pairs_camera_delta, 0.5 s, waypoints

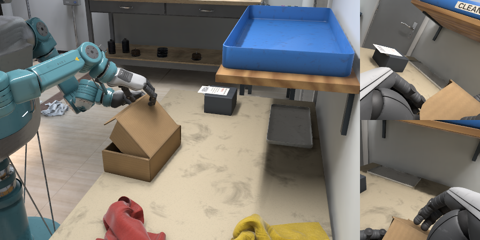R -119 -64 1177, 19 58 80, 96 6 -27, 44, tips 15 18 125, 22 76 125, 4 77 125. L -99 -28 1244, 70 57 -42, -67 33 -67, 2, tips 14 -40 125, 22 -57 126, 4 -57 125. Base. Camera 621, -1 -90 -43

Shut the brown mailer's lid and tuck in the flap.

R: position x=-1 y=+3 z=+1 rotation rx=+0.1 ry=-0.2 rz=+0.4 grip=-3 thumb thumb_x=-1 thumb_y=+1 thumb_z=-1 index index_x=+0 index_y=+0 index_z=+0 middle middle_x=-1 middle_y=-5 middle_z=-1 | L: position x=-4 y=-1 z=+1 rotation rx=+0.1 ry=+0.2 rz=+0.2 grip=+27 thumb thumb_x=+1 thumb_y=+16 thumb_z=-1 index index_x=+0 index_y=-14 index_z=-1 middle middle_x=+0 middle_y=-15 middle_z=+0 | base forward=+0 left=+0 turn_left=+0.0
